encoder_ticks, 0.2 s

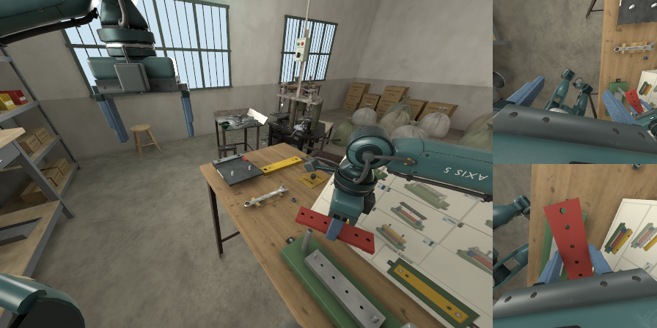R joints 100 38 -92 110 -82 91 0, 415 -121 143, 1 0 -100, 95 -30 0, 50. L joints 148 51 -113 102 -52 106 -104, 369 257 361, 1 0 -100, 46 -89 0, 110. Torso joints 375. Base. Camera 117 21 475, 83 20 -53, 23 -97 0
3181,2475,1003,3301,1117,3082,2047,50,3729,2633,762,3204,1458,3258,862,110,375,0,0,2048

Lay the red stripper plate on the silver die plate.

3188,2546,1001,3375,1121,3083,2201,40,3729,2634,762,3205,1458,3258,863,110,375,0,0,2048
